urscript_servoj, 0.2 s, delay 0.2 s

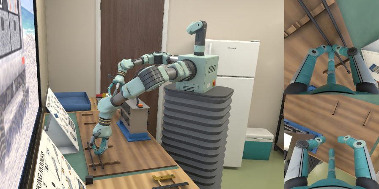R joints 95 3 -108 64 138 -61 116, 576 132 183, 0 50 -87, 64 -66 -38, 38, tips 0 -27 146, 23 14 146, -24 14 146. L joints 57 98 -93 101 -119 56 46, 279 630 34, 11 13 -99, 63 76 17, 2, tips 0 11 147, 6 -5 146, -6 -5 146. Torso joints 452. Base. Camera -476 1491 611, 50 -83 -23, -85 -52 4
servoj([1.6563, 0.0485, -1.8834, 1.1117, 2.4114, -1.0579, 2.0293]) # right
rq_move(187) # right
set_thumb([0.000, -0.027, 0.146]) # right
set_index([0.023, 0.014, 0.146]) # right
set_middle([-0.024, 0.014, 0.146]) # right
servoj([0.9907, 1.7028, -1.6262, 1.7596, -2.0702, 0.9813, 0.8044]) # left
rq_move(252) # left
set_thumb([0.000, 0.011, 0.147]) # left
set_index([0.006, -0.005, 0.146]) # left
set_middle([-0.006, -0.005, 0.146]) # left
set_torso([0.452])
set_base([0.000, 0.000, 0.0000])

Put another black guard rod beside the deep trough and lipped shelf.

servoj([1.6567, 0.0492, -1.8836, 1.1127, 2.4111, -1.0574, 2.0296]) # right
rq_move(186) # right
set_thumb([0.000, -0.026, 0.146]) # right
set_middle([-0.024, 0.015, 0.146]) # right
servoj([1.0158, 1.7781, -1.5068, 1.8282, -2.0647, 1.1453, 0.7075]) # left
rq_move(255) # left
set_thumb([0.000, 0.001, 0.142]) # left
set_index([-0.006, 0.003, 0.138]) # left
set_middle([0.005, 0.003, 0.138]) # left
set_base([0.000, 0.000, -0.0001])
